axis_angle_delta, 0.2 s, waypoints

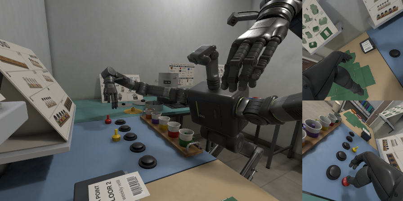R 571 -352 107, 2 8 -100, 24 97 8, 28, tips 15 25 124, 24 68 126, 7 69 125, -10 41 66, -21 39 60. L 516 299 304, 0 0 -100, -100 0 0, 96, tips 15 12 123, 21 -106 124, 4 -106 125, -13 -107 122, -28 -104 102. Base. Camera 861 443 327, -56 -80 -21, -82 57 3

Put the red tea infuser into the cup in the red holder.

right position: 3.1 -1.2 -1.9; rotation: -0.01 -0.08 -1.00 5.0; gripper: 2.8; thumb: 0.0 0.0 0.0; index: 0.0 0.0 0.0; middle: 0.0 0.0 0.0; ring: 0.0 -0.1 -0.1; little: 0.0 0.0 0.0
left rotation: -0.89 0.44 -0.10 0.1
base: 0.0 0.0 0.0
